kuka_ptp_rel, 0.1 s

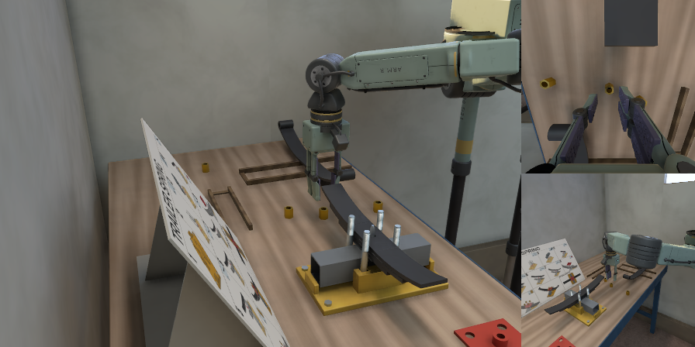R joints -75 106 91 119 76 81 -133, 638 107 70, 1 0 -100, 100 1 1, 34. Torso joints 620. Base. Camera 1019 1007 515, -24 -89 -39, -96 27 -3

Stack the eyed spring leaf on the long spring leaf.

PTP_REL {A1 0.27, A2 -0.40, A3 0.80, A4 -0.09, A5 0.69, A6 -0.47, A7 -0.07}
